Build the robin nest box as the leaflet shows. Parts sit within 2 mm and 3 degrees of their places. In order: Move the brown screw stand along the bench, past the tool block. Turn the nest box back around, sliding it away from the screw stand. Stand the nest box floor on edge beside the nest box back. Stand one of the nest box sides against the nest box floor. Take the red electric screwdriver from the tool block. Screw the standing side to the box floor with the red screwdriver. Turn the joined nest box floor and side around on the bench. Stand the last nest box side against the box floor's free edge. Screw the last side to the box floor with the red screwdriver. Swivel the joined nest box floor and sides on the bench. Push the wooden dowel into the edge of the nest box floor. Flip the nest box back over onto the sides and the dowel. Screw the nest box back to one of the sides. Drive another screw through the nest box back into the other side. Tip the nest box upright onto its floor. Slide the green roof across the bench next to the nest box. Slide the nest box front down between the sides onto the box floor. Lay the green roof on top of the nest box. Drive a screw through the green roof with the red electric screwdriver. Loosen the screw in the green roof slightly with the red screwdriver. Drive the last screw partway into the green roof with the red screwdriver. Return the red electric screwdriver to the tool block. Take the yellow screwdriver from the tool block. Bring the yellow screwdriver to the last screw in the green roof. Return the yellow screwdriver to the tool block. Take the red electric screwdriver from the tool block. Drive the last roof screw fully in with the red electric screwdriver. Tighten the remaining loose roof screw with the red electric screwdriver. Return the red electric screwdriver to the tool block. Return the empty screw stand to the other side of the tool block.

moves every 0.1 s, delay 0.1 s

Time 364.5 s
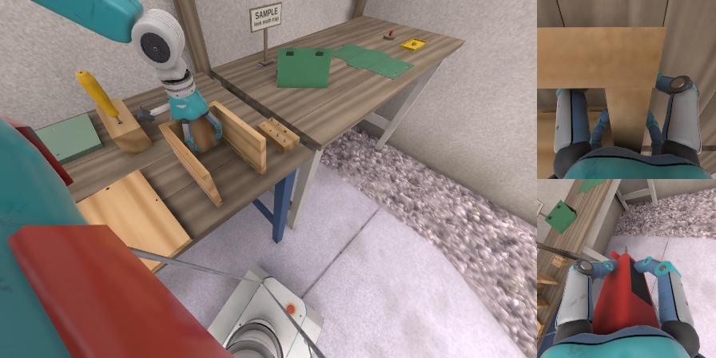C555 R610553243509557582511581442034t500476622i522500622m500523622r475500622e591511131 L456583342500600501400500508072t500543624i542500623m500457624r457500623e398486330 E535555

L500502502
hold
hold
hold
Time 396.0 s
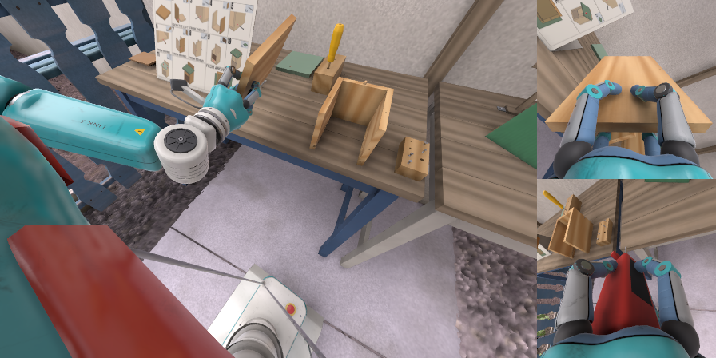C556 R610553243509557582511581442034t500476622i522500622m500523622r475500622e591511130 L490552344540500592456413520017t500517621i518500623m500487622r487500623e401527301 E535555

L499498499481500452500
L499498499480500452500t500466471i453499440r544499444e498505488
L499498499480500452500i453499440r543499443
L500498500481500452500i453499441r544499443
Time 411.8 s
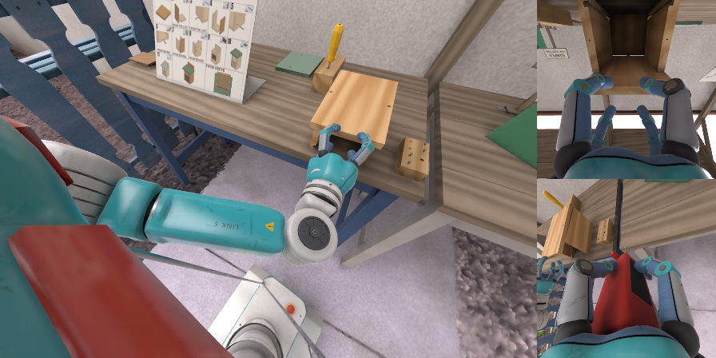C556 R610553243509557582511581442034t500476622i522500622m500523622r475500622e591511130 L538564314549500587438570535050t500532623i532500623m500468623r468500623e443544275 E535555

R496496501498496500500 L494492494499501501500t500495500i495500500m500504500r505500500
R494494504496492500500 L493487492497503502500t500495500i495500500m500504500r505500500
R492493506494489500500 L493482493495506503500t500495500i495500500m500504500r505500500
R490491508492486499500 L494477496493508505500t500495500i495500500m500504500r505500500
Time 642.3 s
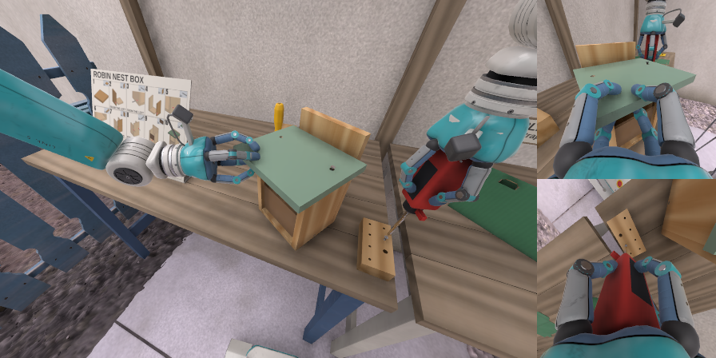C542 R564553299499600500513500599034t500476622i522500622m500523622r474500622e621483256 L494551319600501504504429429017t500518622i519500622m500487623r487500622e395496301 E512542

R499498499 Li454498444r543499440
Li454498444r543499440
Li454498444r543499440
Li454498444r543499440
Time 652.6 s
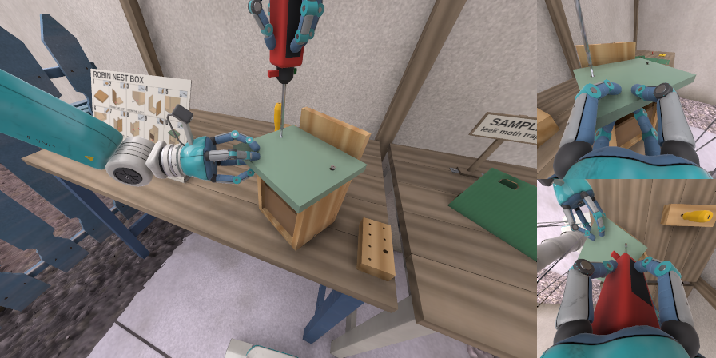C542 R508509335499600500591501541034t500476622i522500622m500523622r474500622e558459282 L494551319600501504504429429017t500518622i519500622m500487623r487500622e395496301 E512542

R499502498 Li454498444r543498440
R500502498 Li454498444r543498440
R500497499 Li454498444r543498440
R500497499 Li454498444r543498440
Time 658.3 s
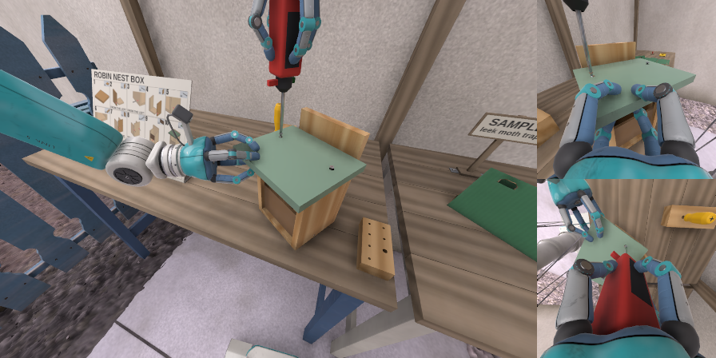C542 R508512335499600501591500542034t500476622i522500622m500523622r474500622e559461283 L494551319600501505504430429017t500518622i519500622m500487623r487500622e395496301 E512542

R501512499 Li454498444r543498440
R501512499 Li454498444r543498440
Li454498444r543498440
R500512500 Li454498444r543498440
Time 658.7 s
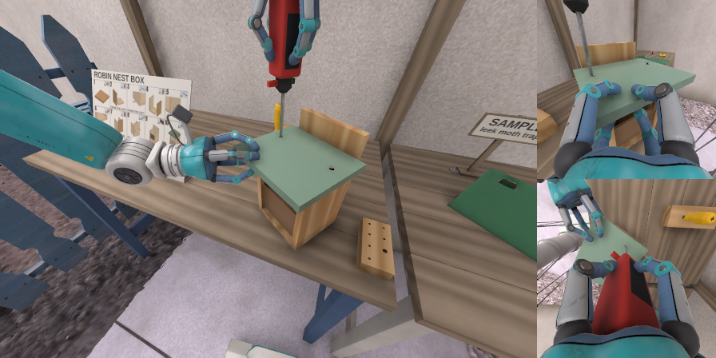C542 R508512335499600501591500542034t500476622i522500622m500523622r475500622e559461283 L494551319600501505504430429017t500518622i519500622m500487623r487500622e395496301 E512542

R500512500 Li454498444r543498440
R501512499 Li454498444r543498440
R501512499 Li454498444r543498440
Li454498444r543498440
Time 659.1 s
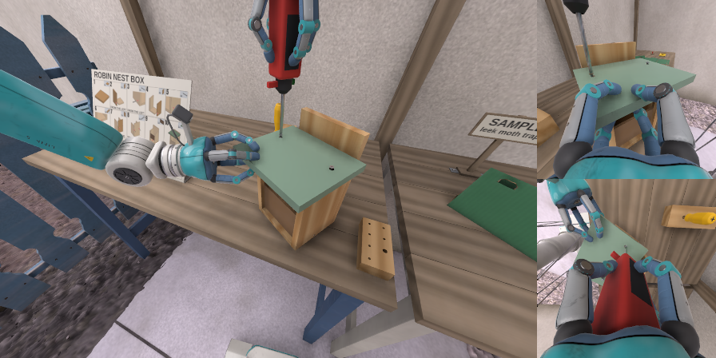C542 R508513335499600501590500543034t500476622i522500622m500523622r475500622e559461283 L494551319600501505504429429017t500518622i519500622m500487623r487500622e395496301 E512542

R500512499 Li454498444r543498440
R500513499 Li454498444r543498440
Li454498443r543498440
Li454498443r543498440
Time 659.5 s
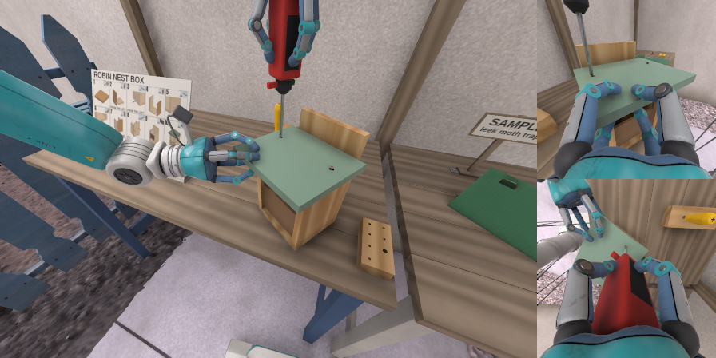C542 R508513335499600501590500543034t500476622i522500622m500523622r474500622e559461283 L494551319600501505504429429017t500518622i519500622m500487623r487500622e395496301 E512542

Li454498443r543498440
Li454498443r543498440
Li454498443r543498440
Li454498443r543498440
Li454498444m500544436r543498440
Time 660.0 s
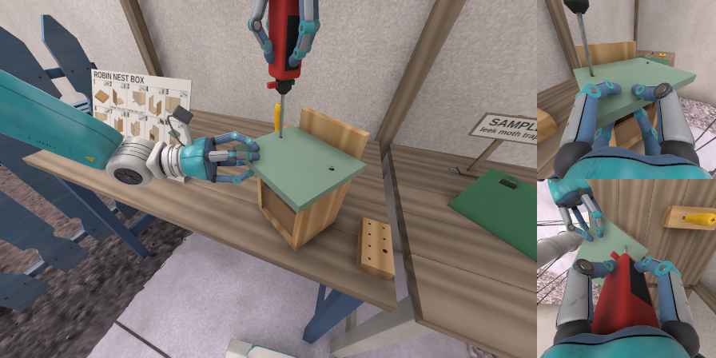C542 R508513335499600501590500543034t500476622i522500622m500523622r474500622e559461283 L494551319600501505504429429017t500518622i519500622m500487623r487500622e395496301 E512542

Li454498444r543498440
Li454498444r543498440
Li454498444r543498440
Li454498444r543498440
R501512500 Li454498444r543498440
Li454498444r543498440
Li454498444r543498440
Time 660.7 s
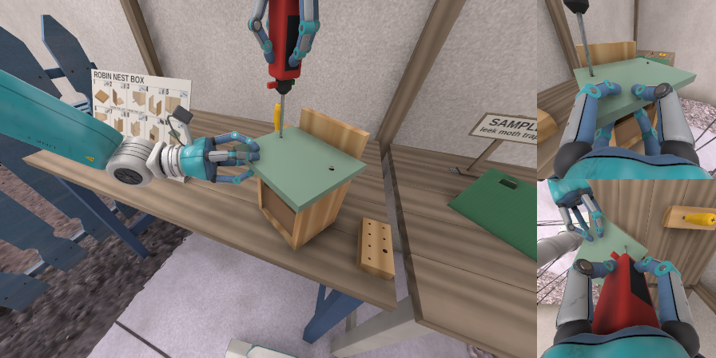C542 R508513335499600501590500543034t500476622i522500622m500523622r474500622e559461283 L494551319600501505504429429017t500518622i519500622m500487623r487500622e395496301 E512542

R500513499 Li454498444r543498440
Li454498444r543498440
Li454498444r543498440
Li454498444r543498440
Li454498444r543498440
R501512499 Li454498444r543498440
Li454498444r543498440
Li454498444r543498440
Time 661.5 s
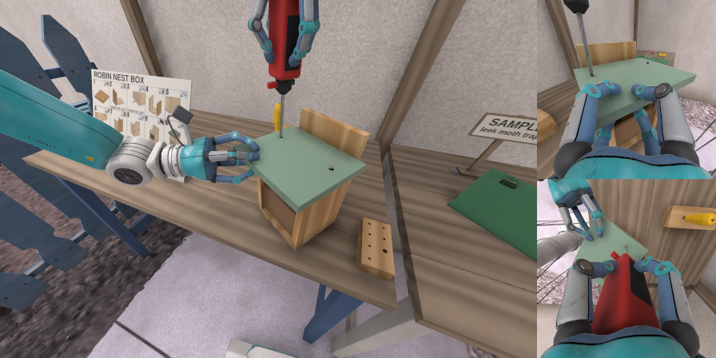C542 R508513335499600501590500543034t500476622i522500622m500523622r475500622e559461283 L494551319600501505504429429017t500518622i519500622m500487623r487500622e395496301 E512542

Li454498444r543498440
R501513500 Li454498444r543498440
Li454498444r543498440
Li454498444r543498440
Li454498444r543498440
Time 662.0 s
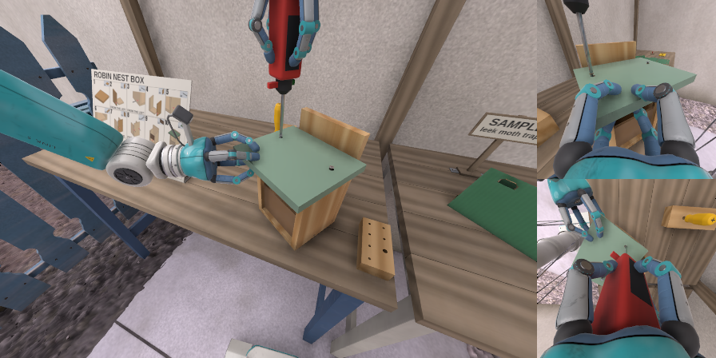C542 R508513335499600501590501543034t500476622i522500622m500523622r474500622e559461283 L494551319600501505504429429017t500518622i519500622m500487623r487500622e395496301 E512542

R500512499 Li454498444r543498440
Li454498444r543498440
R500513499 Li454498444r543498440
Li454498444r543498440
Li454498444r543498440
Li454498444r543498440
Li454498444r543498440
Li454498444r543498440
Li454498444r543498440
Li454498444r543498440
Li454498444r543498440
Li454498444r543498440
Li454498444r543498440
R501512499 Lt500469478i454498444r543498440
Li454498444r543498440
Li454498444r543498440
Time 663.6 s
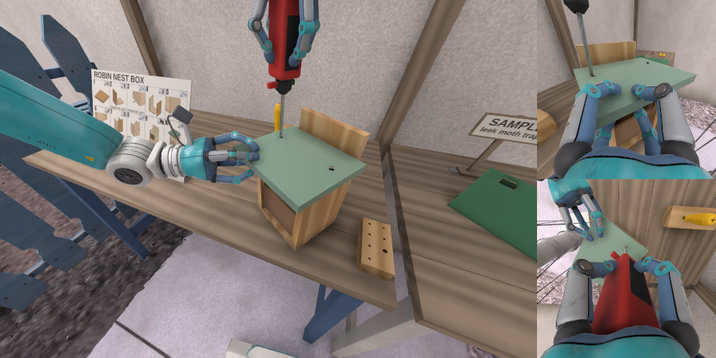C542 R508513335499600501590500543034t500476622i522500622m500523622r474500622e559461283 L494551319600501504504429429017t500518622i519500622m500487623r487500622e395496301 E512542

Li454498444r543498440
Li454498444r543498440
Li454498444r543498440
Li454498444r543498440
Li454498444r543498440
R501509500 Li454498444r543498440
R501506500 Li454498444r543498440
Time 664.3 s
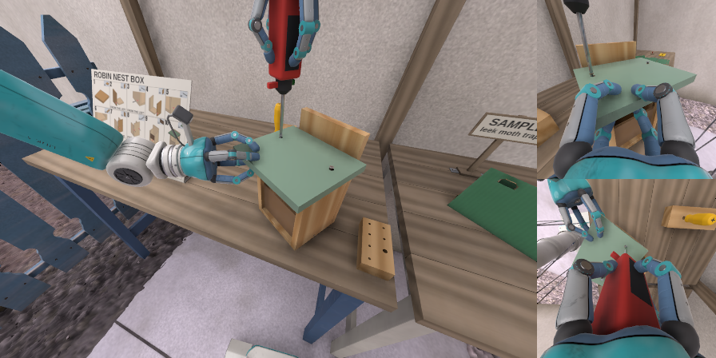C542 R508513335499600501590500543034t500476622i522500622m500523622r474500622e559461283 L494551319600501504504429429017t500518622i519500622m500487623r487500622e395496301 E512542

R500504499 Li454498444r543498440
R500501499 Li454498444r543498440
R500497498 Li454498444r543498440
R500492498 Li454498444r543498440
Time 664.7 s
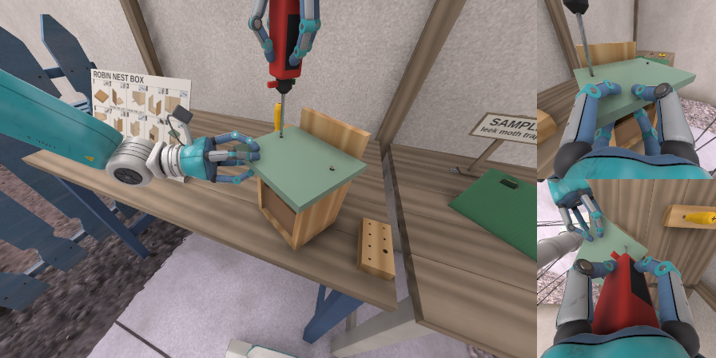C542 R508513335499600501591501542034t500476622i522500622m500523622r475500622e559461282 L494551318600501504504429429017t500518622i519500622m500487623r487500622e395496301 E512542

R499486498 Li454498444r543498440
R499482498 Li454498444r543498440
R500481498 Li454498444r543498440
R500484499 Li454498444r543498440
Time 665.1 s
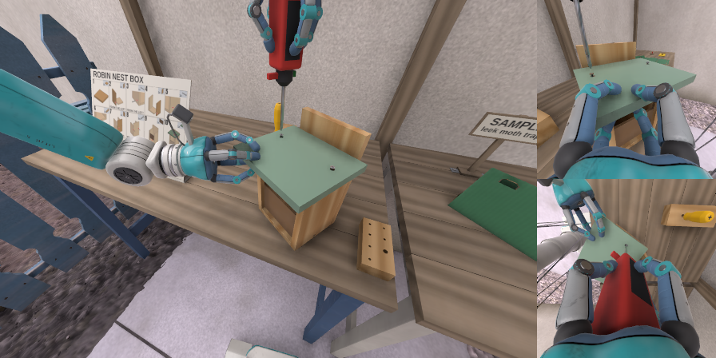C542 R508509335499600500591501541035t500476622i522500622m500523622r474500622e558459282 L494551318600501504504429429017t500518622i519500622m500487623r487500622e395496301 E512542

R500490499 Li454498444r543498440
Li454498444r543498440
Li454498444r543498440
Li454498444r543498440
Li454498444r543498440
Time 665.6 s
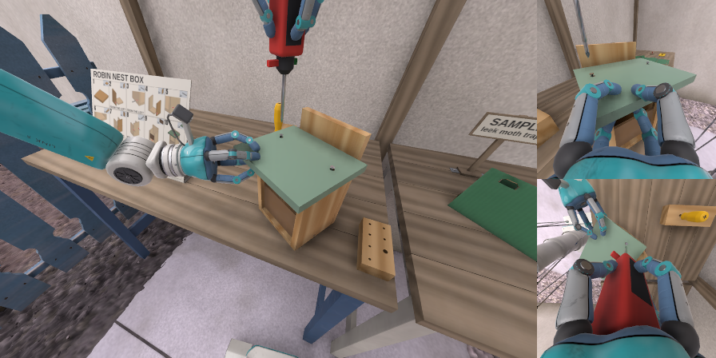C542 R508505335499600500591501541035t500476622i522500622m500523622r474500622e558457282 L494551318600501504504429429017t500518622i519500622m500487623r487500622e395496301 E512542

L499498500i454498444r543498440
Li454498444r543498440
L499498500i454498444r543498440
Li454498444r543498440
Li454498444r543498440
L500498500i454498444r543498440
Li454498444r543498440
Li454498444r543498441
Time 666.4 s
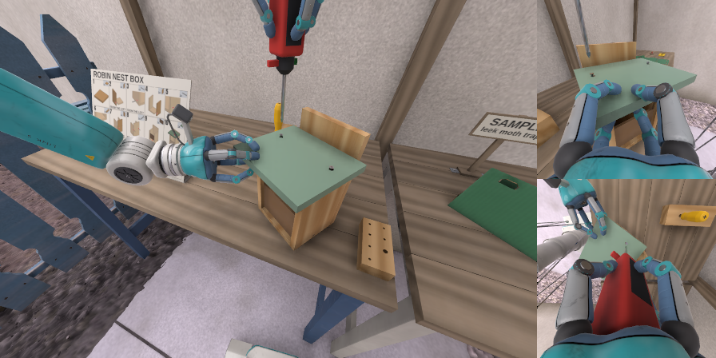C542 R508505335499600501591501541035t500476622i522500622m500523622r474500622e558457282 L494551319600501504504429429017t500518622i519500622m500487623r487500622e395495301 E512542

Li454498444r543498441
R500498497500501500500 Li454498444r543498441
R501498493500503500500 Li454498444r543498441
R504497486500506500500 Li454498444r543498441
R506497478500509500500 Li454498444r543498441
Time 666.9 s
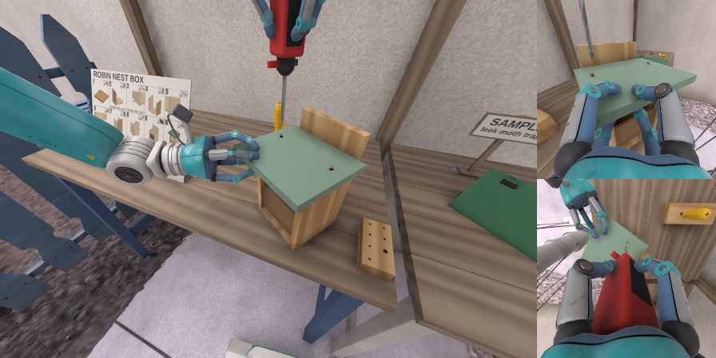C542 R509505332499600501593501537035t500476622i522500622m500523622r474500622e562457282 L494551319600501504504429429017t500518622i519500622m500487623r487500622e395495301 E512542

R508498471500512500500 Li454498444r543498441
R510498465499516500500 Li454498444r543498441
R511498461499518500500 Li454498444r543498441
R511498460499518500500 Li454498444r543498441
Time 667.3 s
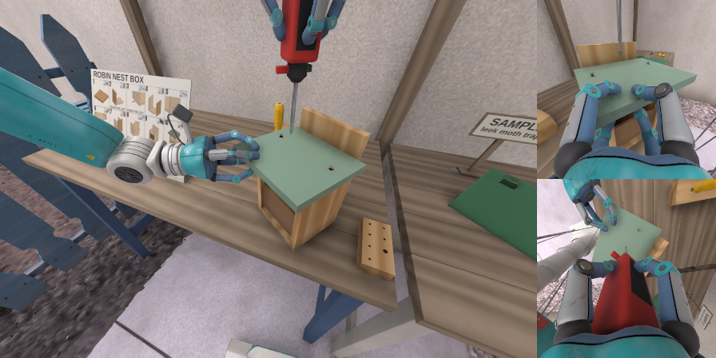C542 R512505319499600501599501516034t500476622i522500622m500523622r474500622e575456281 L494551319600501504504429429017t500518622i519500622m500487623r487500622e395495301 E512542

R511498459500518500500 Li454498444r543498441
R510498458500519500500 Li454498444r543498441
R510498459499519500500 Li454498444r543498441
R511498460499519500500 Li454498444r543498441
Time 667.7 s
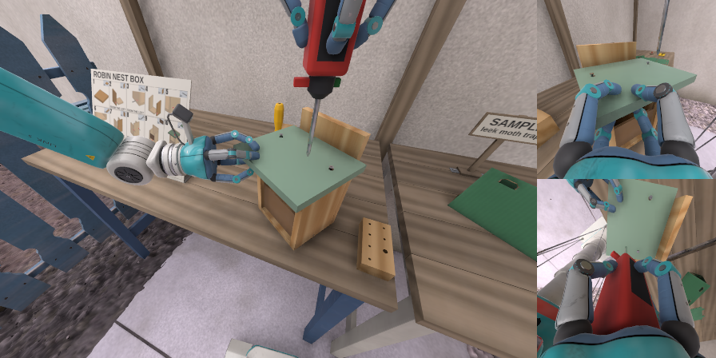C542 R517505302499600501599501489034t500476622i522500622m500523622r474500622e586455279 L494551319600501504504429429017t500518622i519500622m500487623r487500622e395495301 E512542

R511499461499519500500 Li454498444r543498441
R510500462499518500500 Li454498444r543498441
R509504466499518500500 Li454498444r543498441
R507510471500519500500 Li454498444r543498441
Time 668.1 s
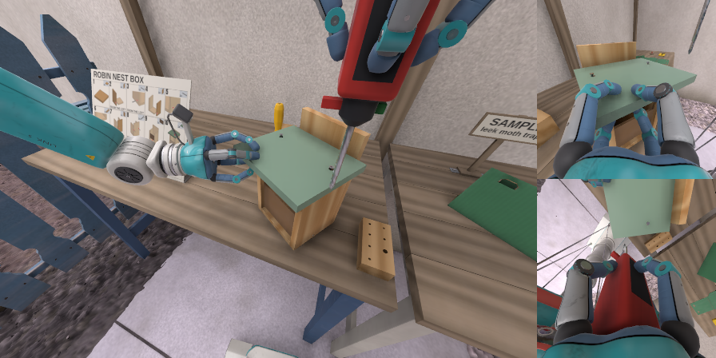C542 R520506288499600501594501466034t500476622i522500622m500523622r474500622e592454277 L494551319600501504504429429017t500518622i519500622m500487623r487500622e395495301 E512542

R505519480500519500500 Li454498444r543498441
R503527489499518500500 Li454498444r543498441
R501533496499518500500 Li454498444r543498441
R500536498500519500500 Li454498444r543498441
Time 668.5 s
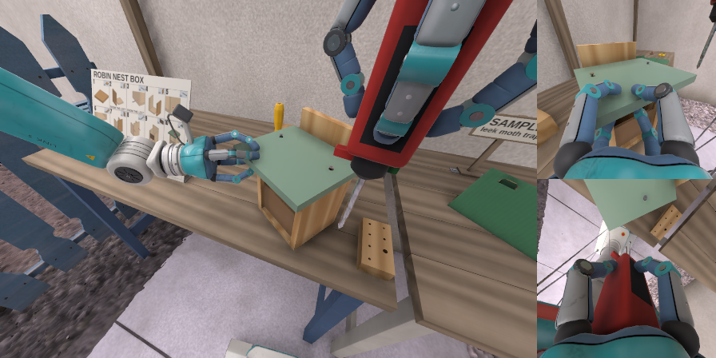C542 R522518280499600501579501439034t500476622i522500622m500523622r474500622e595460276 L494551319600501504504429429017t500518622i519500622m500487623r487500622e395495301 E512542

R499537500500518500500 Li454498444r543498441
R498535501500516500500 Li454498444r543498441
R497531502500514499500 Li454498444r543498441
R497525503500511500500 Li454498444r543498441
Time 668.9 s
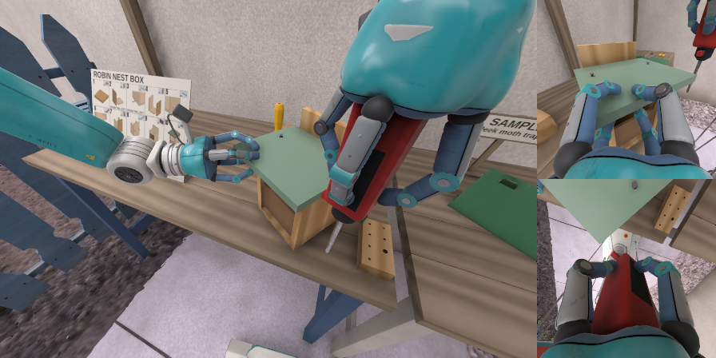C542 R522534281500600501562500421034t500476622i522500622m500523622r474500622e593470277 L494551319600501504504429429017t500518622i519500622m500487623r487500622e395495301 E512542

R496518504500507500500 Li454498444r543498441
R497510504 Li454498444r543498441
R497505504500501500500 Li454498444r543498441
R497502503 Li454498444r543498441
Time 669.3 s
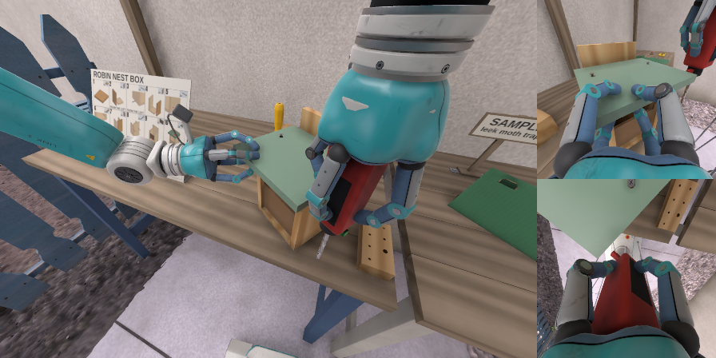C542 R520540283500600500556500417034t500476622i522500622m500523622r474500622e592474277 L494551319600501504504429429017t500518622i519500622m500487623r487500622e395495301 E512542

R498500502 Li454498444r543498441
R499498499501500500500 Li454498444r543498441
Li454498444r543498441
Li454498444r543498441
